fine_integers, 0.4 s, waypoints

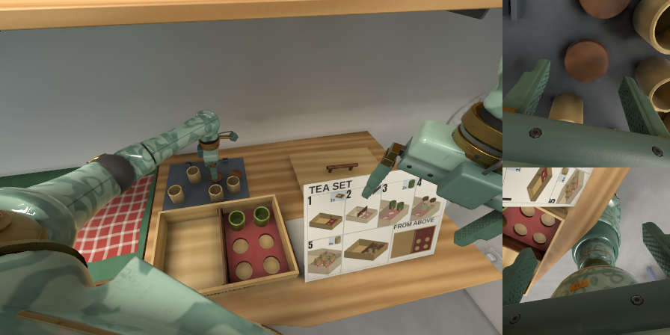R 343 -115 389, 0 1 -100, -21 -98 -1, 110. L 516 374 72, -1 1 -100, -83 -55 1, 72. Base. Head 25 48. Camera 116 33 640, 61 28 -74, 42 -91 0
34280,-11536,38948,-31140,3369,52,11000,51551,37428,7152,27657,-14879,-224,7228,0,0,0,4351,8373

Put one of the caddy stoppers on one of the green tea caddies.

34278,-11556,38944,-31140,3370,57,11000,51499,37289,2669,27680,-14825,-295,6928,8,1,-1,4354,8371
